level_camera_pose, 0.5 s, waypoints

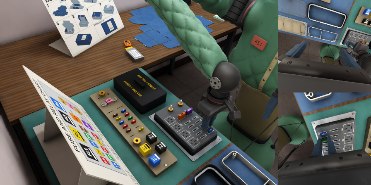R 258 626 528, 0 100 1, -80 0 -60, 18. L 356 407 329, 0 100 0, -62 0 79, 110. Camera 686, 2 68 74, 100 -3 0
R564656382500600501420500440018 L589602332500600500438500579110

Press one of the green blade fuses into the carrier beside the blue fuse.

R565661382500600501420500440010
